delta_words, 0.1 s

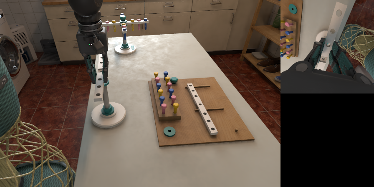R -141 344 543, 0 100 0, -100 0 -10, 24. Base. Camera 573, -2 62 79, 100 2 0

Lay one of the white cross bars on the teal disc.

R left 1 down 2 close 24 B500500500
